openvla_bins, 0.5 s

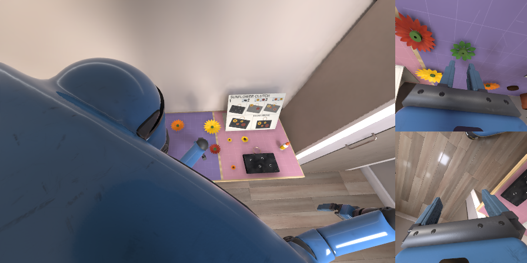R 618 392 603, 0 50 87, -71 -61 35, 94. L 21 95 976, -2 8 100, -100 4 -2, 31. Base. Head 45 60. Camera 954, 0 -50 -87

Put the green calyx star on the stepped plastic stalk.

128 128 128 128 128 128 255 128 134 150 126 128 128 83 128 128 128 128 128
